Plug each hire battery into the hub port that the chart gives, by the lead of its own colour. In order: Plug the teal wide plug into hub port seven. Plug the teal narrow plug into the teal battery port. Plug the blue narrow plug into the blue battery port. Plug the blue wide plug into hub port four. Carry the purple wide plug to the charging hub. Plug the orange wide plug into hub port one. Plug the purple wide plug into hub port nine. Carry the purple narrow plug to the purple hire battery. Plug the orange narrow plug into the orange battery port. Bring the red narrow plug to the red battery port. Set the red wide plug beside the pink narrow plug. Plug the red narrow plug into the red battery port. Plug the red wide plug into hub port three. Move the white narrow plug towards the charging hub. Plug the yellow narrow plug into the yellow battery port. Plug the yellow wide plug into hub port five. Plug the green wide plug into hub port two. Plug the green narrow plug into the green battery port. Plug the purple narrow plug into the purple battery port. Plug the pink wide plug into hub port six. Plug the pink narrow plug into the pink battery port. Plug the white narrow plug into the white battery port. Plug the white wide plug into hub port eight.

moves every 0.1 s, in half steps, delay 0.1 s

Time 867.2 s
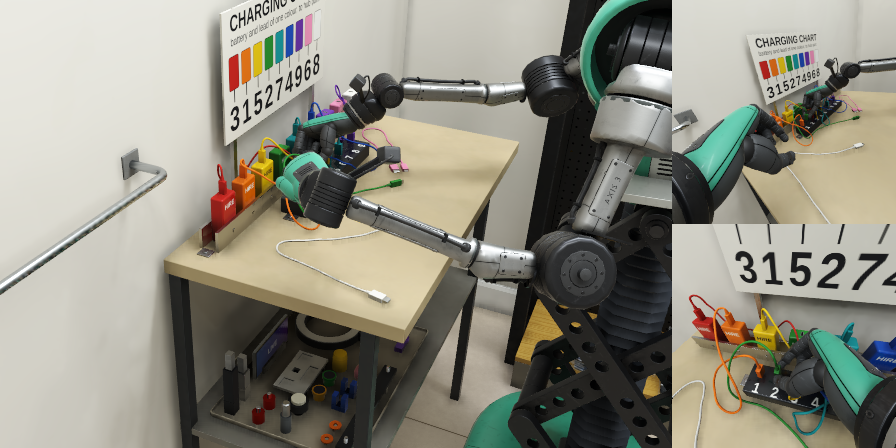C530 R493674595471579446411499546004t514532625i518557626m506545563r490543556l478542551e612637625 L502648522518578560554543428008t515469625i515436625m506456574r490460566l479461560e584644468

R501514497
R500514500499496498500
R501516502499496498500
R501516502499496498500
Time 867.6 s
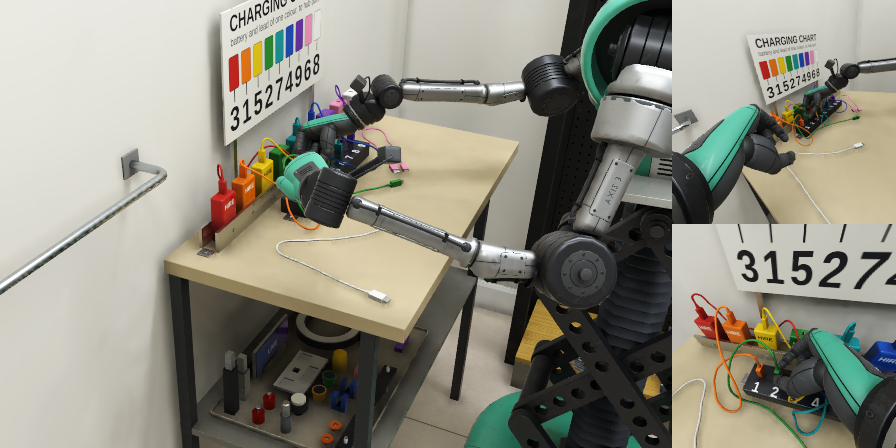C530 R493674595472579446410499544004t514532625i516557626m506545562r490543556l478542551e612637625 L502648522518578560554543428008t515469625i515436625m506456574r490460566l479461560e584644468

R502516499
R503516497
hold
hold
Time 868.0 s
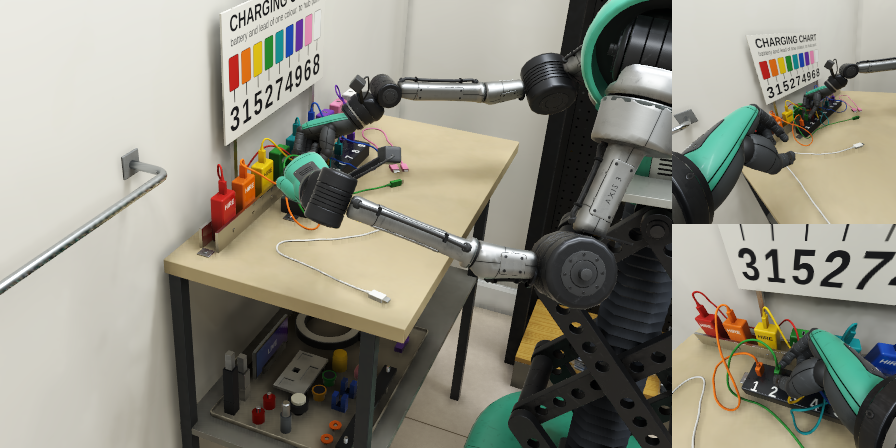C530 R493675595473579445410499543004t515532625i516557626m506545562r490543556l478542551e612636625 L502648522518578560554543428008t515469625i515436625m506456574r490460566l479461560e584644468

hold
hold
R504510498497508499500
R504502498497518499500
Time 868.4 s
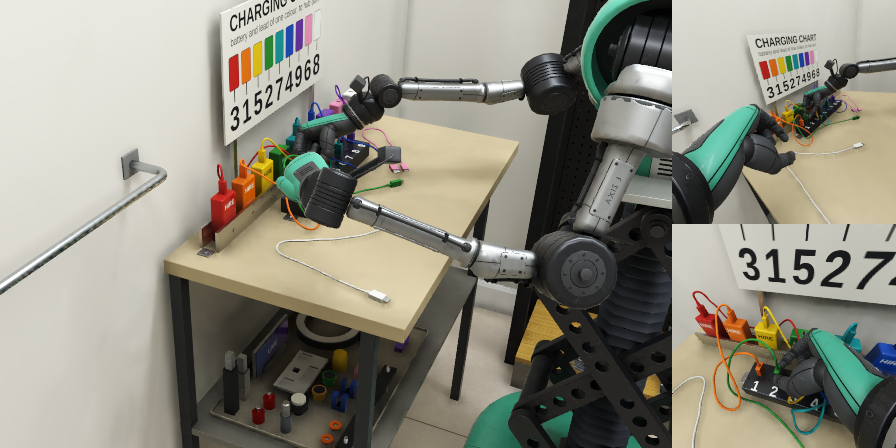C530 R493675595473579446410499543004t515532625i516557626m506545562r490543556l478542551e612636625 L502648522518578560554543428008t515469625i515436625m506456574r490460566l479461560e584644468

R504500498498516501500
R502500499498506501500
hold
R503504501
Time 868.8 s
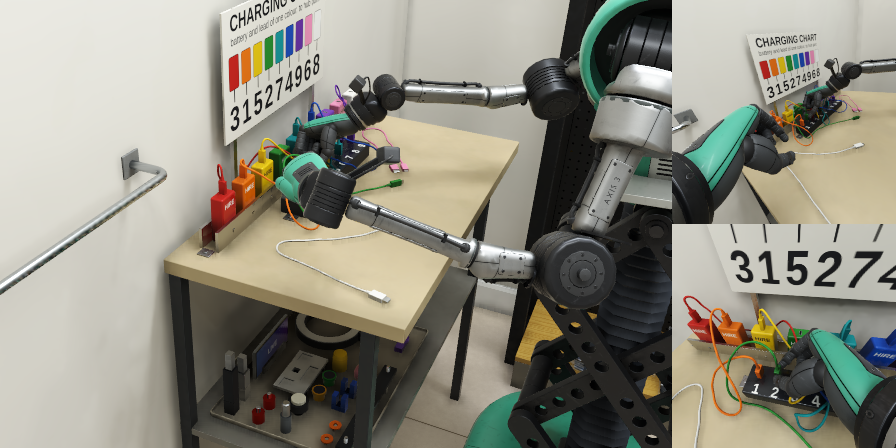C530 R493674595469579447413499550004t514532625i516557626m506545563r490543556l478542551e613638624 L502648522518578560554543428008t515469625i515436625m506456574r490460566l479461560e584644468

R502508499498498501500
R501510497500496500500
R502512499500496500500
R503514501
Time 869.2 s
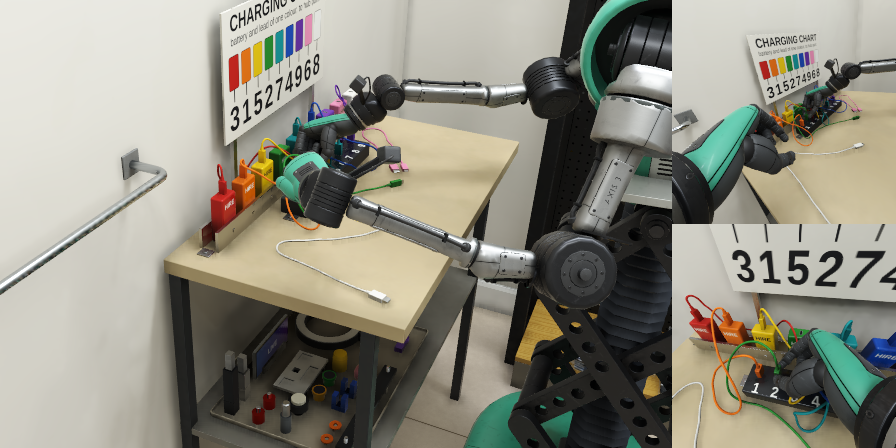C530 R493674595470579447412499548004t514532625i516557626m506545563r490543556l478542551e613638624 L502648522518578560554543428008t515469625i515436625m506456574r490460566l479461560e584644468

R502516499499498498500
R503516497499498498500
R503516497
R502516499497498499500
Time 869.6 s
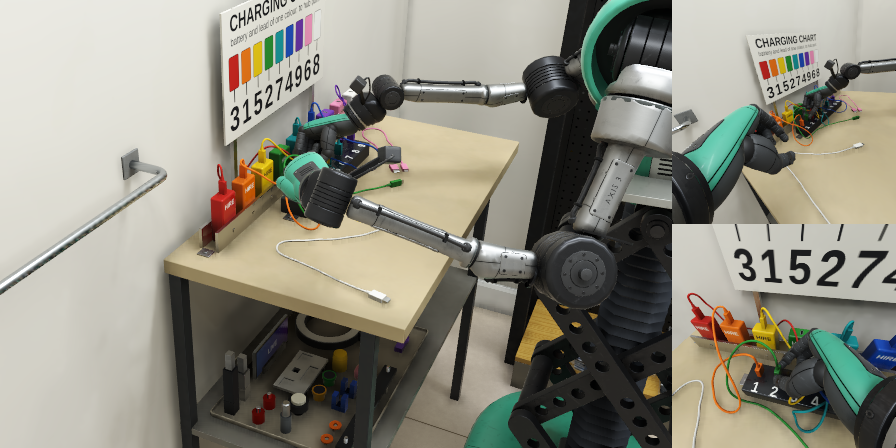C530 R493674595471579447412499547004t514532625i516557626m506545563r490543556l478542551e613637624 L502648522518578560554543428008t515469625i515436625m506456574r490460566l479461560e584644468

hold
hold
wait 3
R503512497498502501500t503523492i504478491
Ri504477490
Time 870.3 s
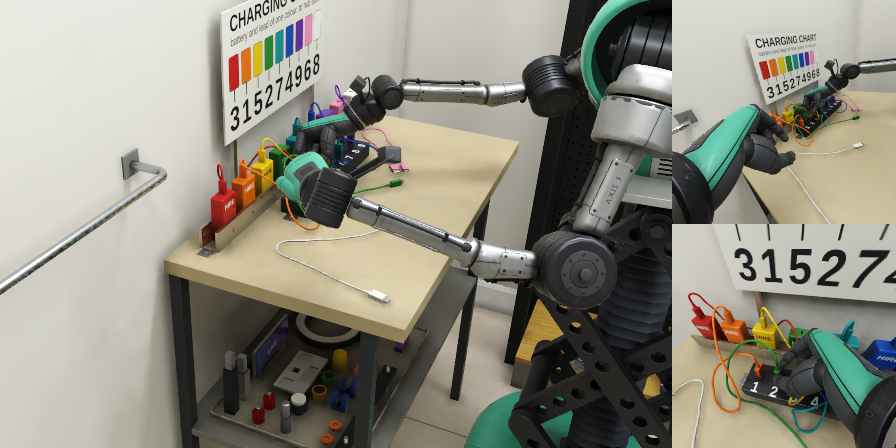C530 R493675595471579446411499546004t515532625i516557626m506545563r490543556l478542551e612637625 L502648522518578560554543428008t515469625i515436625m506456574r490460566l479461560e584644468

R500512496t503524491
R499514494
R500516496497498499500
R502516499
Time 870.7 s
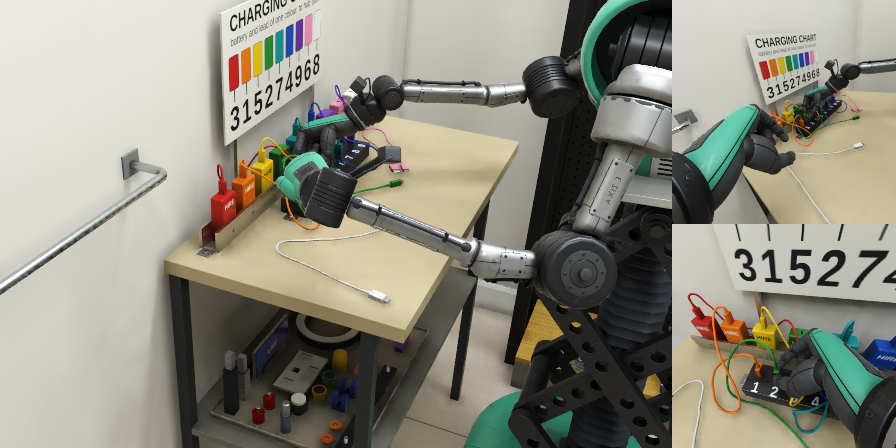C530 R493675595470579447412498547004t514533624i518557626m506545563r490543556l478542551e612637624 L502648522518578560554543428008t515469625i515436625m506456574r490460566l479461560e584644468

R501516497
R502516495
R502518495
R502518499
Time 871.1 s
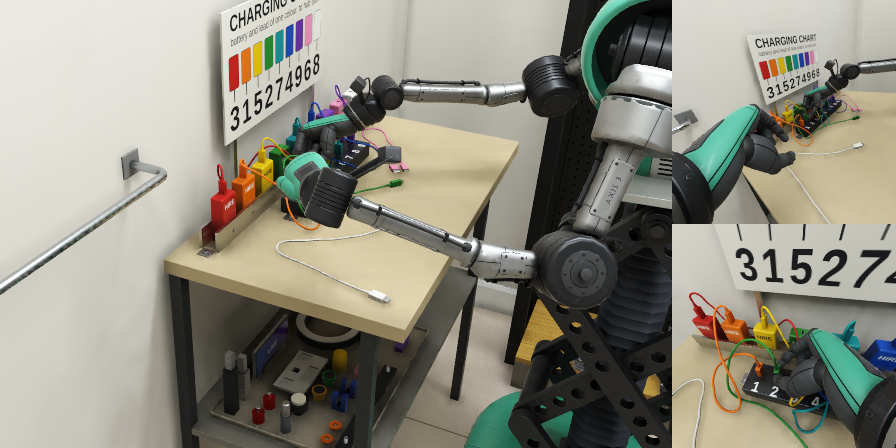C530 R493675595471579446411499546004t514533624i518557626m506545563r490543556l478542550e612637624 L502648522518578560554543428008t515469625i515436625m506456574r490460566l479461560e584644468

hold
R501518497
hold
R500518496497500499500
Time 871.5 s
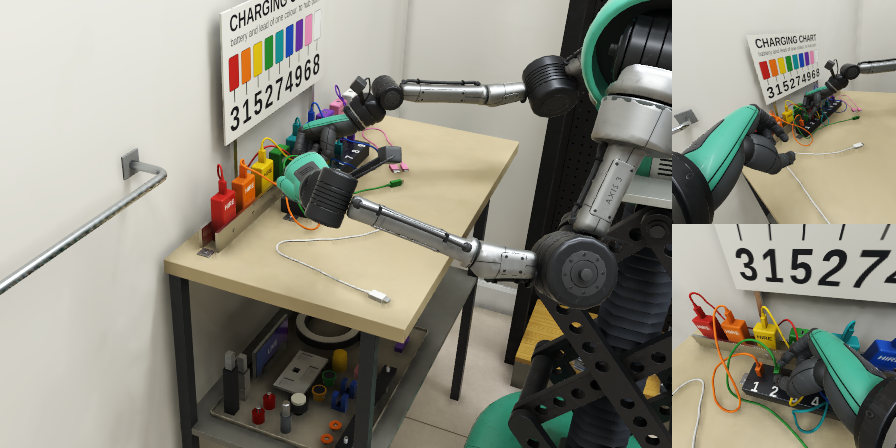C530 R493675595471579446411499546004t514533624i518557626m506545563r490543556l478542550e612637624 L502648522518578560554543428008t515469625i515436625m506456574r490460566l479461560e584644468

hold
hold
hold
R503516497501500497500t503522492i502478490
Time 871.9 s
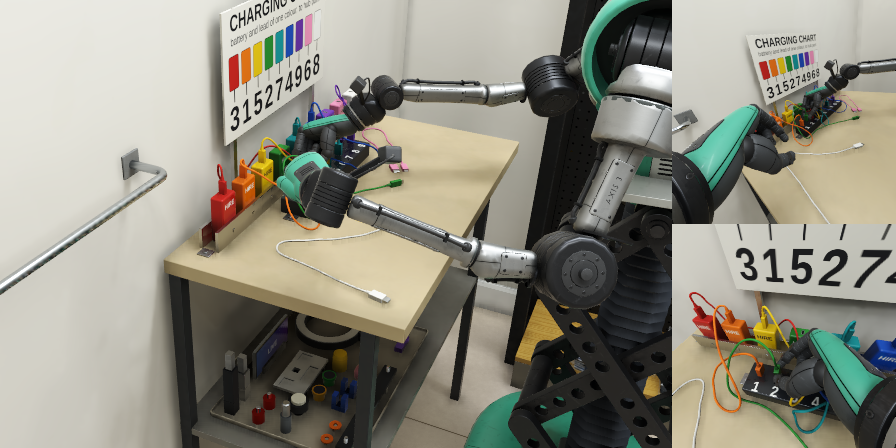C530 R493675595471579446411499546004t514533624i518557626m506545563r490543556l478542550e612637624 L502648522518578560554543428008t515469625i515436625m506456574r490460566l479461560e584644468

R502514495507502495500
R500512496508502494500t503521493i503479491
R500510496508502494500i504480492
R502510495508504494500t502520493
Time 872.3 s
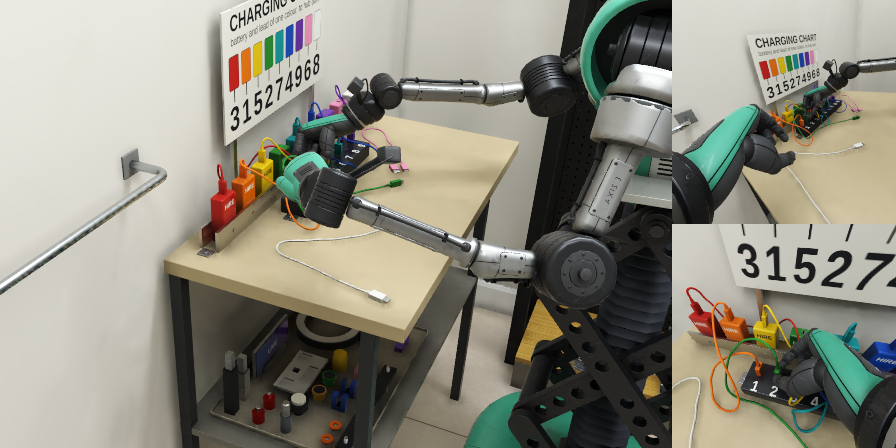C530 R493675595473583450411499546004t515533624i516557626m506545562r490543556l478542551e611637624 L502648522518578560554543428008t515469625i515436625m506456574r490460566l479461560e584644468

R502510495508504494500
R499508494509502496500
R499506494509502496500
hold
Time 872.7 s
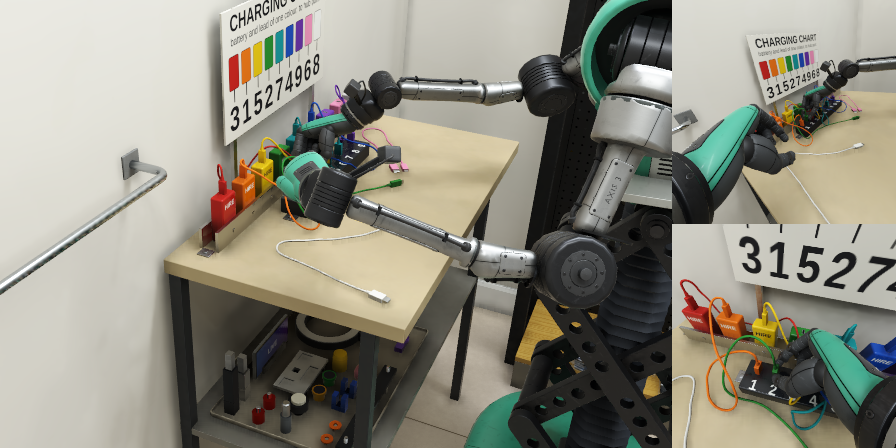C530 R493675595475586455412499548004t517532625i523557626m506545563r489543556l478542551e610636623 L502648522518578560554543428008t515469625i515436625m506456574r490460566l479461560e584644468

R500508496504500498500
hold
hold
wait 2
R498510496
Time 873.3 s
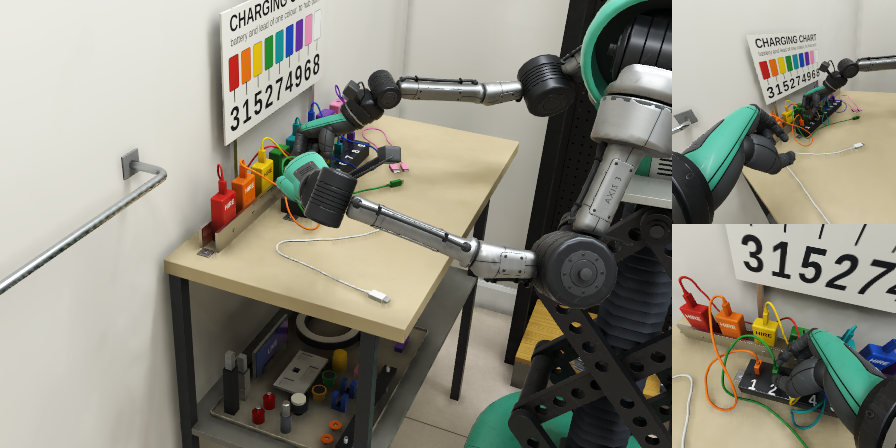C530 R493675595475587458413499549004t517532625i523557626m506545563r489543556l478542551e610636622 L502648522518578560554543428008t515469625i515436625m506456574r490460566l479461560e584644468

R499512498
R500512500
hold
hold
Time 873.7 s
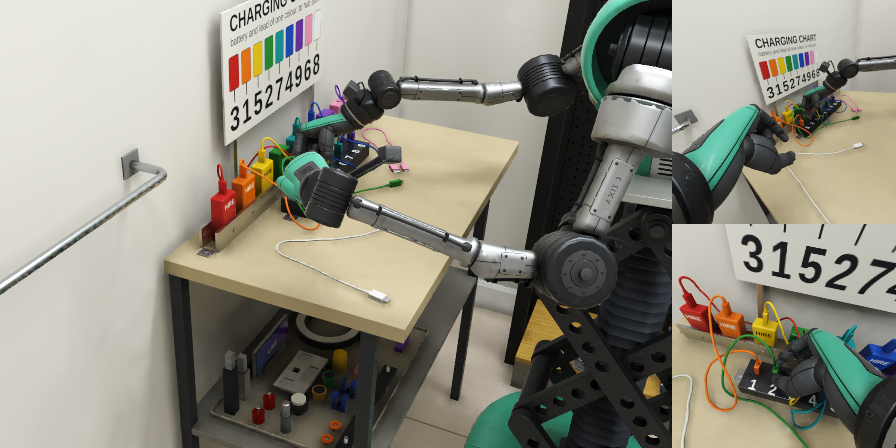C530 R493675595475587458413499549004t517532625i523556626m506545563r489543556l478542551e610636622 L502648522518578560554543428008t515469625i515436625m506456574r490460566l479461560e584644468

R499514498
hold
R500514500
hold
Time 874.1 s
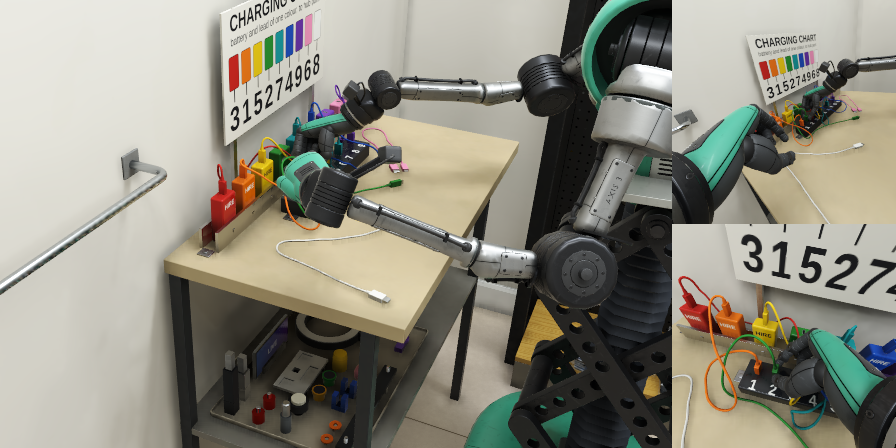C530 R493675595475587458413499549004t517532625i523556626m506545563r489543556l478542551e609636622 L502648522518578560554543428008t515469625i515436625m506456574r490460566l479461560e584644468

hold
hold
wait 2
R498514501499502498500t500523492i497479491
R499514503
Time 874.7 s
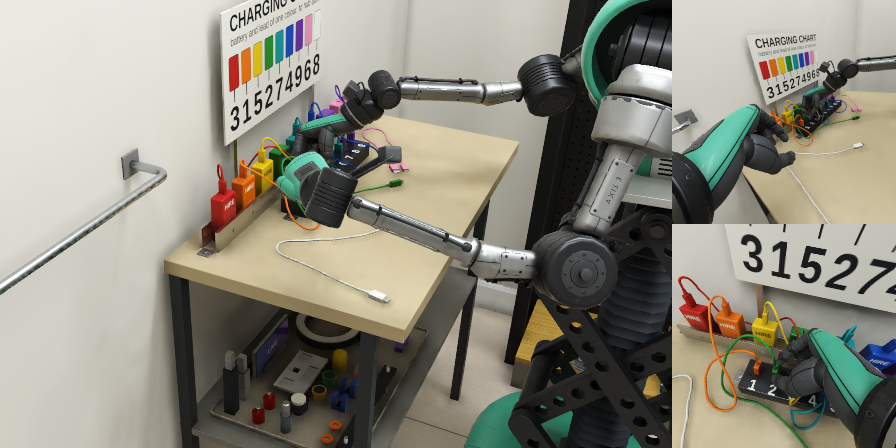C530 R493675595475587458413499549004t517532625i523556626m506545563r489543556l478542551e610636622 L502648522518578560554543428008t515469625i515436625m506456574r490460566l479461560e584644468

R500516504501502497500
R502516504501504497500
hold
hold
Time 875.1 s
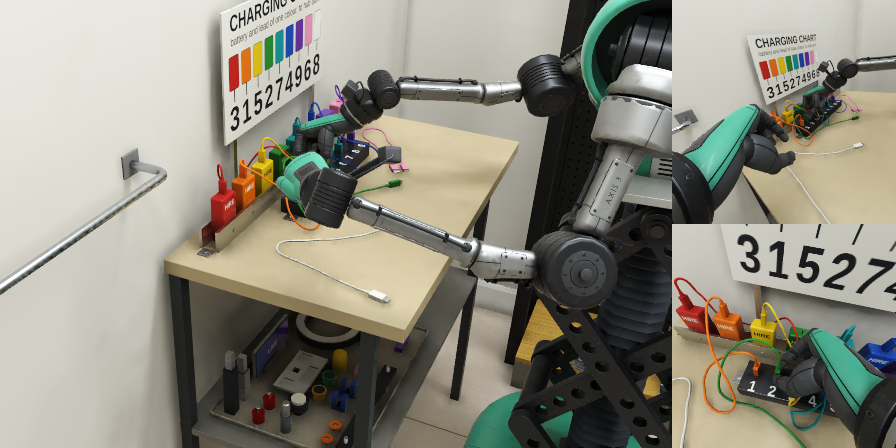C530 R493675596475587458414499551004t515532625i516557626m506545563r489543556l478542551e609636622 L502648522518578560554543428008t515469625i515436625m506456574r490460566l479461560e584644468

hold
R502516504
hold
R502516504502502499500
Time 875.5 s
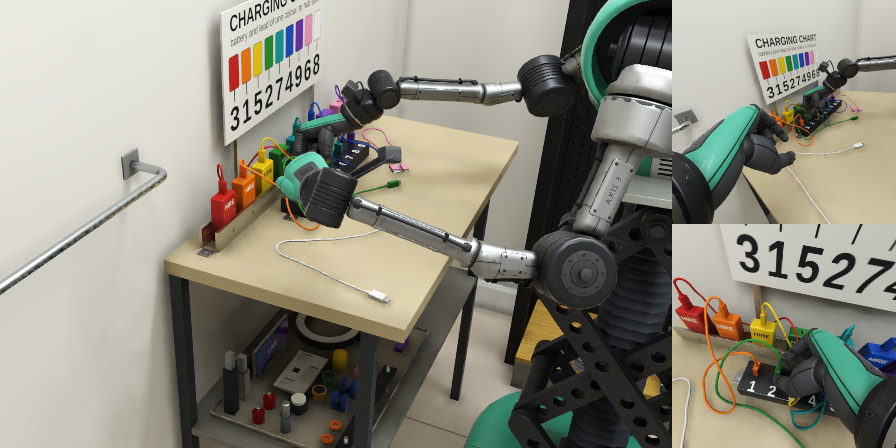C530 R493675596475587458414499551004t515532625i516557626m506545563r489543556l478542551e609636622 L502648522518578560554543428008t515469625i515436625m506456574r490460566l479461560e584644468

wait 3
R501516502t502525491i504476489
R500516500
hold
R501518502t503525491
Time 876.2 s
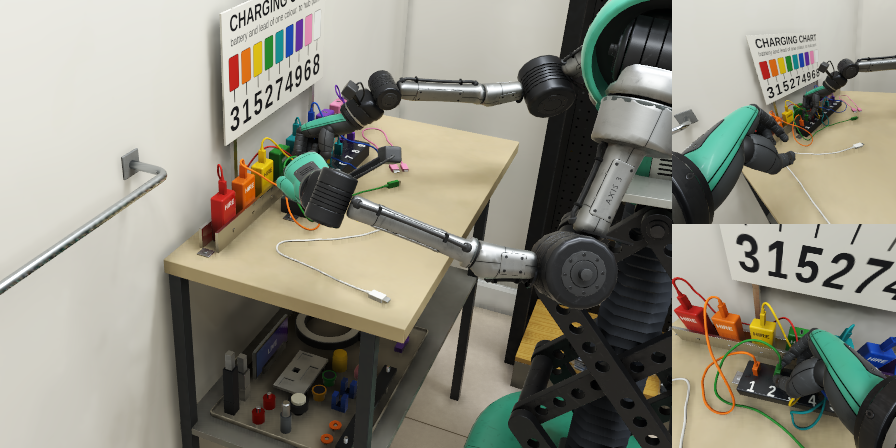C530 R493675596474587459414499551004t515532625i517557626m506545563r489543556l478542551e610636622 L502648522518578560554543428008t515469625i515436625m506456574r490460566l479461560e584644468

hold
R502518499
hold
hold
hold
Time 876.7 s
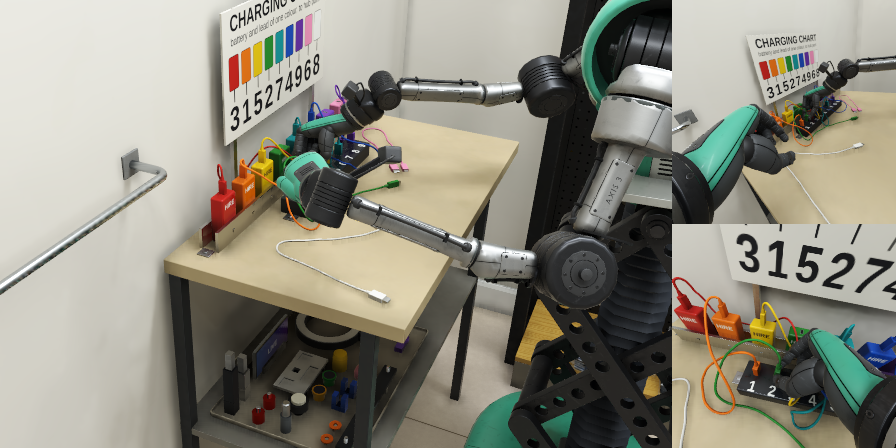C530 R493676596474587459414499551004t515532625i517557626m506545563r489543556l478542551e610636622 L502648522518578560554543428008t515469625i515436625m506456574r490460566l479461560e584644468

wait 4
R500512500t502522492i503479491r500500499
R500506500t502520493i503481492
R500506500t502518494i503482493
R502506499t502517495i501483494
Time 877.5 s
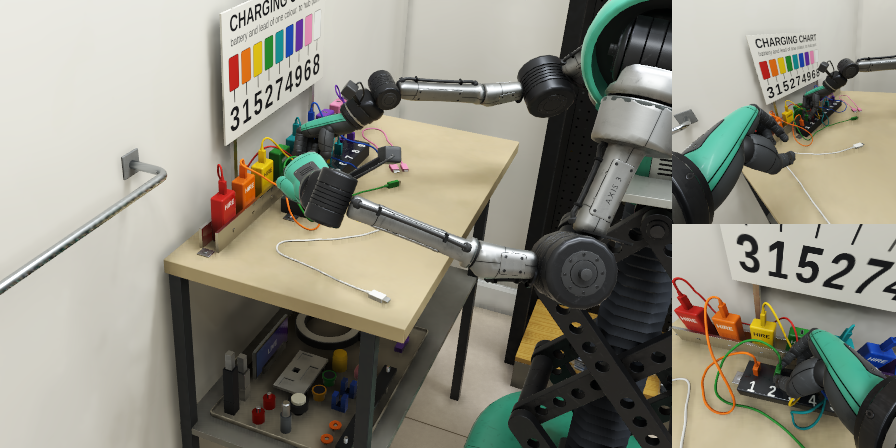C530 R493675596474587459414499551004t515532625i516557626m506545563r490543556l478542551e609636622 L502648522518578560554543428008t515469625i515436625m506456574r490460566l479461560e584644468

Ri498485494
Rt501516495
Ri502485494
Rt502515496
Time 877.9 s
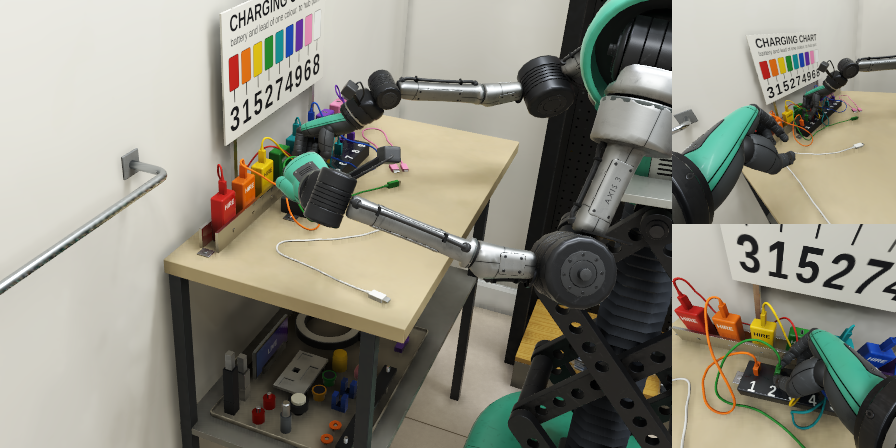C530 R493675596474588459414499551004t515532625i517557626m506545563r490543556l478542551e610636622 L502648522518578560554543428008t515469625i515436625m506456574r490460566l479461560e584644468

Rt501511497i501491496m500500502r500499502l500499501
R501506502t501503499i500500499m500499507r500498507l501497503
Rt501497500i499507500m500499507r500498506l501499505
Rt501496500i499508500l501499505
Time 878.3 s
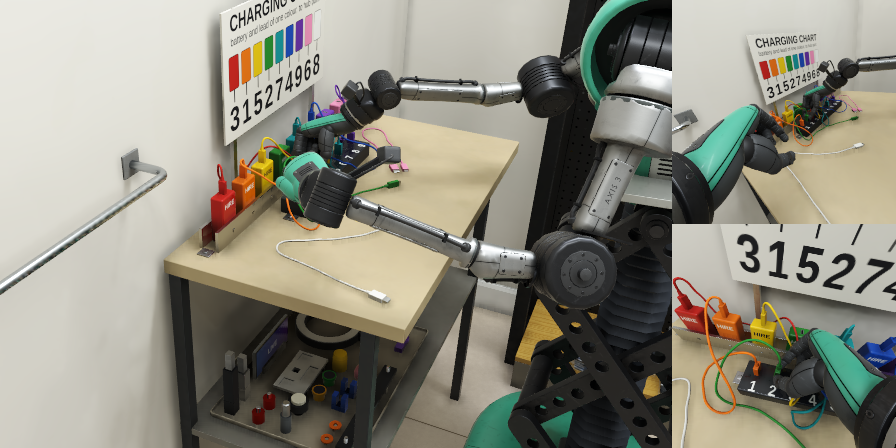C530 R493675595474588459414499551005t514532625i516558626m506545565r490541558l478541552e610636622 L502648522518578560554543428008t515469625i515436625m506456574r490460566l479461560e584644468

Ri499507500m500500504r500500502l500499504
Ri499505500m500500505r500500502l500499504
R500508500m500500506r500500502l500500504
Rm500500506r500500502l501500505
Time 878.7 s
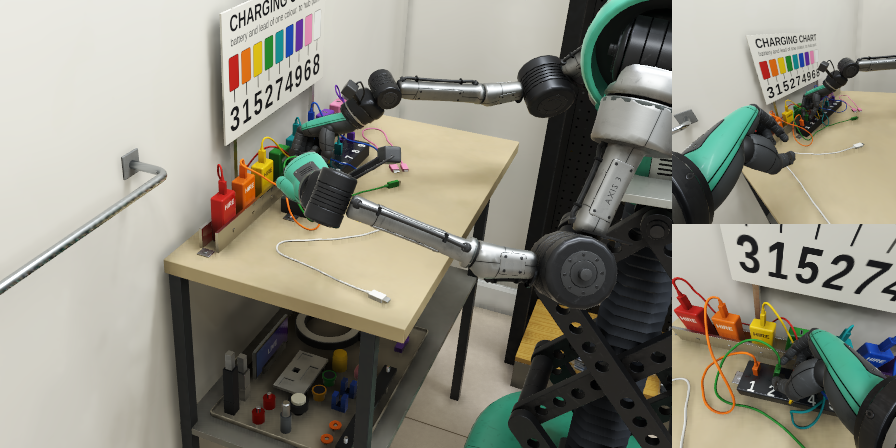C530 R493675596474588460414499552012t515528625i515566626m506544570r490540563l479539557e610636622 L502648522518578560554543428008t515469625i515436625m506456574r490460566l479461560e584644468

Ri500501499m499500507r500500502l500500505
Rm499500507
Ri500500499l500501503
Ri499499500
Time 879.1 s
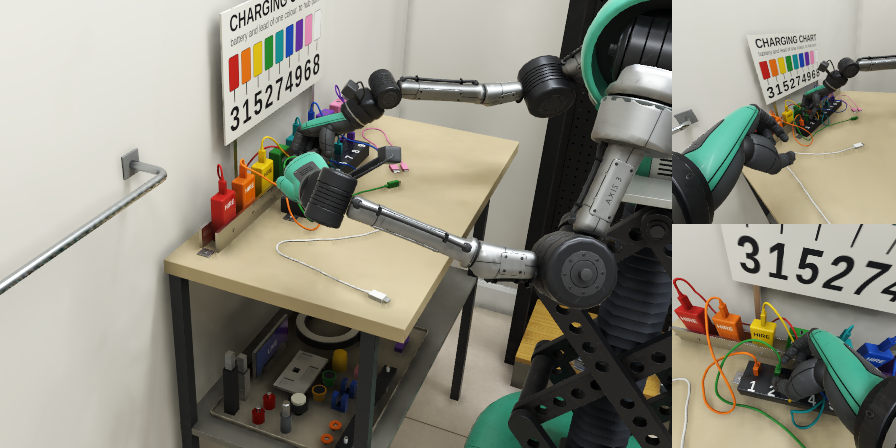C530 R493675595474588460414499552013t515528625i515567625m506543576r490540566l479538561e610636622 L502648522518578560554543428008t515469625i515436625m506456574r490460566l479461560e584644468

Rm500500503
hold
Ri500499501l500500501
Rm500501500
R498510501497498499500i500499500l499500500
R499506498497492499500
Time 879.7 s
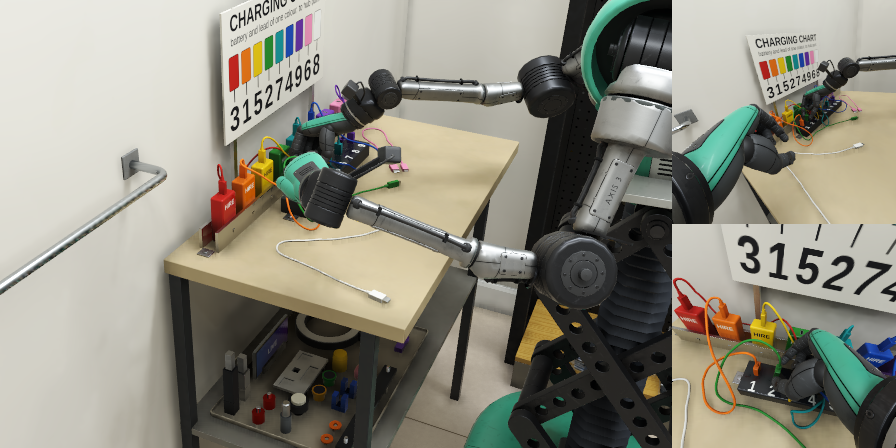C530 R493675595474588460415499552012t515528625i515566626m506543577r490540566l479539562e610636621 L502648522518578560554543428008t515469625i515436625m506456574r490460566l479461560e584644468

R498500495499484498500i500499500m501500500l500501500
R497498493499482498500l500501499
R497498493499486498500
R498498495499492498500m499500500
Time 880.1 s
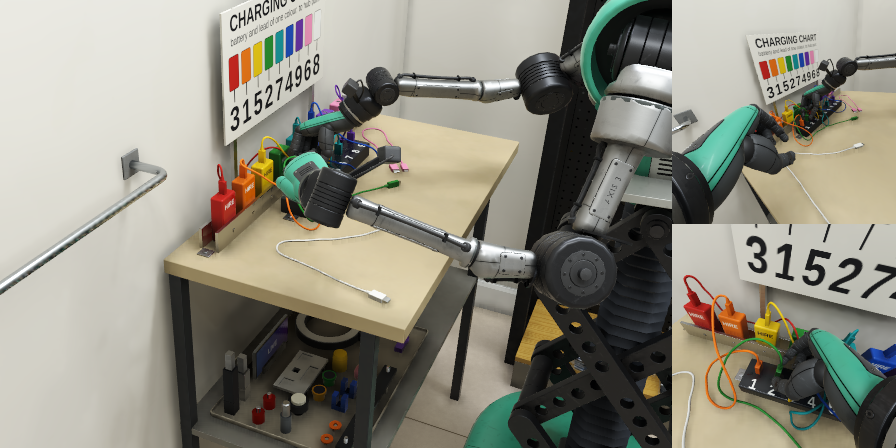C530 R493675595479588458411500545012t515528625i515565626m507543576r490540566l479539561e608635623 L502648522518578560554543428008t515469625i515436625m506456574r490460566l479461560e584644468

Rl501500500
Rm499500500
hold
Rm500501500
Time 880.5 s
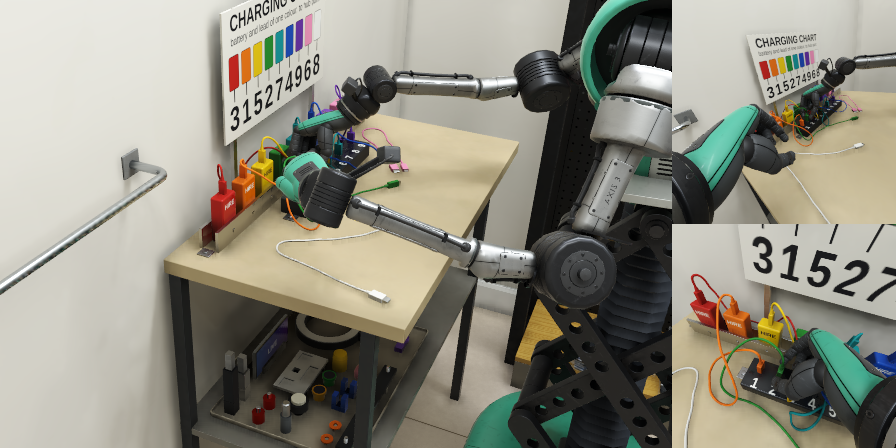C530 R493674594481588457409501542011t515528625i515565626m506543575r490540566l479540560e608634623 L502648522518578560554543428008t515469625i515436625m506456574r490460566l479461560e584644468

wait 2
Rt500506500i501494500
hold
R497502499t500506500i501494500
Rt500501500i500498500
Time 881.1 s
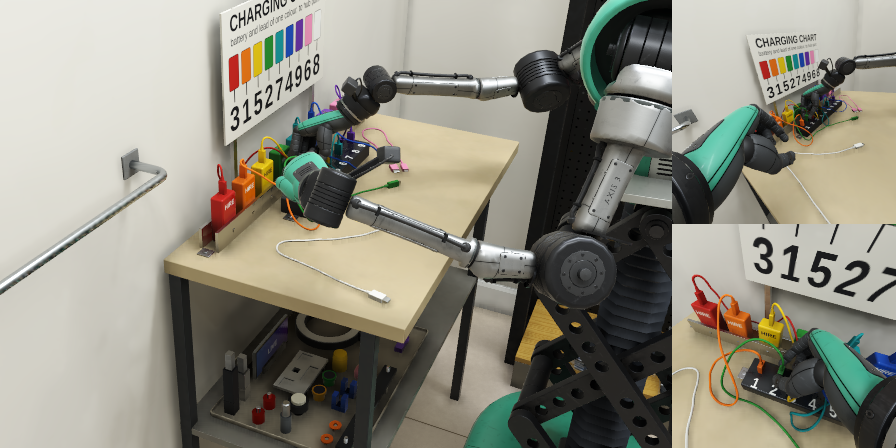C530 R493674594481588457409501542005t515532625i516561626m506544574r490540566l479540560e608634623 L502648522518578560554543428008t515469625i515436625m506456574r490460566l479461560e584644468

R500500500t501515495i502484495m500500499r500500499l500500498
Rt503529488i505471487m500500497r500500497e499496507
Rt505538481i508463479l500500497
Rm500500497r500500497
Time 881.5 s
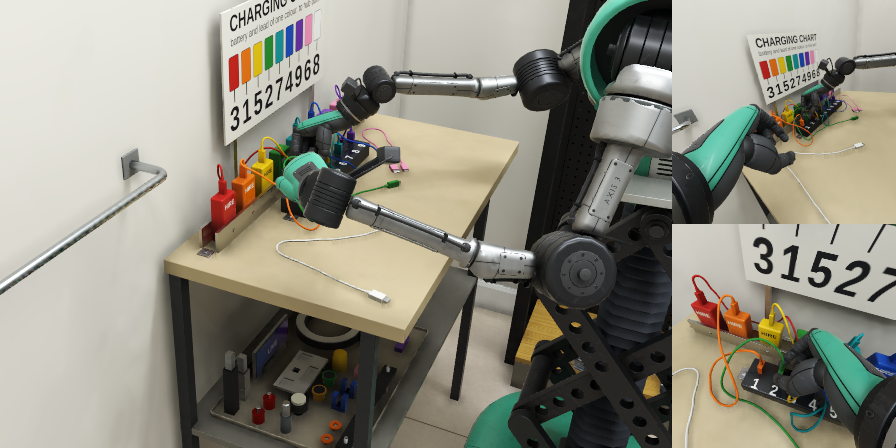C530 R493674594481588457409501542002t515534624i516559626m506544572r490540564l479540558e607634623 L502648522518578560554543428008t515469625i515436625m506456574r490460566l479461560e584644468

Rt505538480i508462478m500500497r500500497l501500498
R499504498t505540479i509461476m500500497l501501498
R498506496i509460476m500500497r500500497l501501498
R499506498t505540478m500500497l500500498
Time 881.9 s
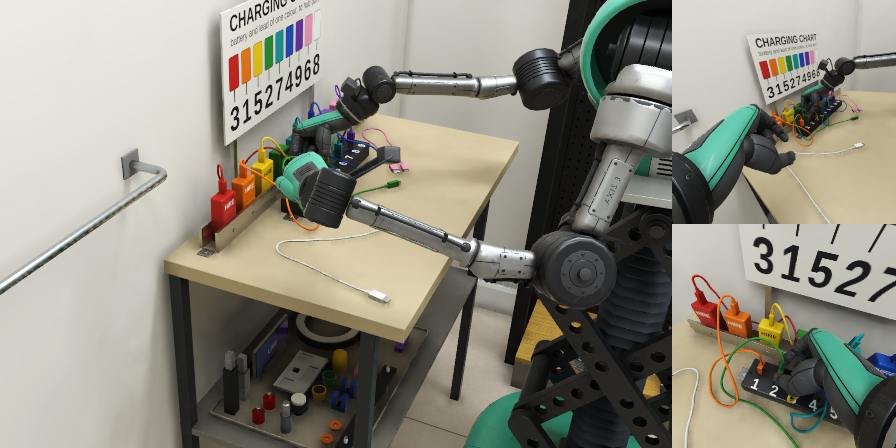C530 R492674594481588457409501541002t516535624i516559626m506545569r490540561l479540555e607633624 L502648522518578560554543428008t515469625i515436625m506456574r490460566l479461560e584644468

R500508500m500500497r500501497l500500498
R500508500i509459475m500500497l500500498
R501510497
Rm500500497r500501498l500501498
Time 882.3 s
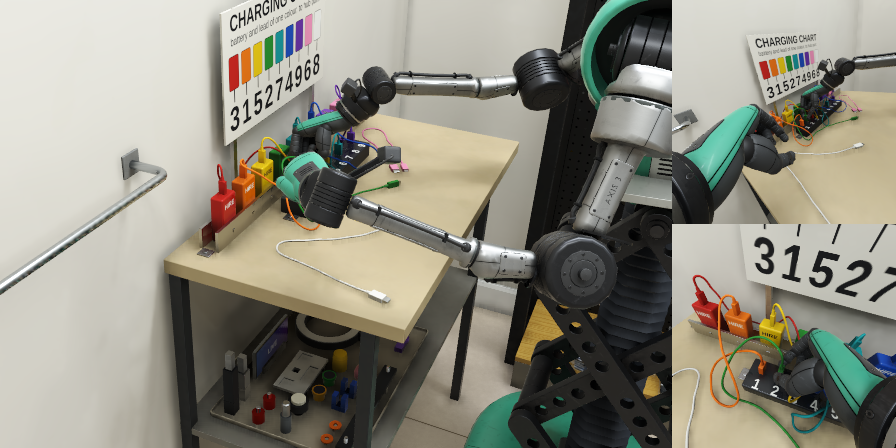C530 R492675594481588457409500541002t516535624i516559626m506545566r490541558l479540553e607633623 L502648522518578560554543428008t515469625i515436625m506456574r490460566l479461560e584644468

R500510500
hold
Rr500501499l500501499
hold
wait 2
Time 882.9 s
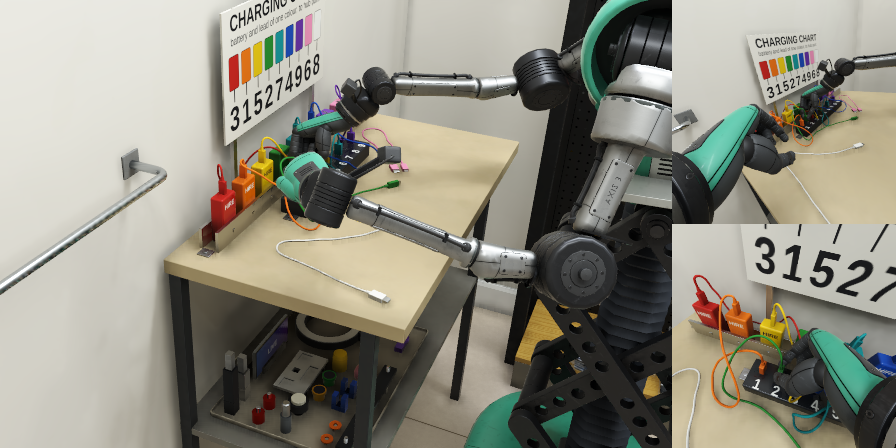C530 R492675593480588457409500541002t516535624i516559626m506545563r490542556l478542551e607633623 L502648522518578560554543428008t515469625i515436625m506456574r490460566l479461560e584644468

R503510503t505541477i509458474
R503512503
R504514505t505542476i509457473
hold
R503514503
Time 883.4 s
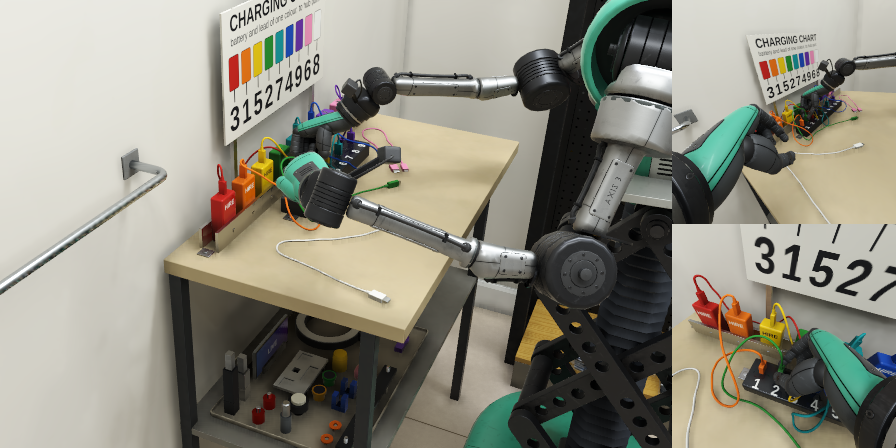C530 R493675593480588457409500541001t516536624i516559626m506545563r490543556l478542551e607634623 L502648522518578560554543428008t515469625i515436625m506456574r490460566l479461560e584644468

hold
hold
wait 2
R503516503
R503518503
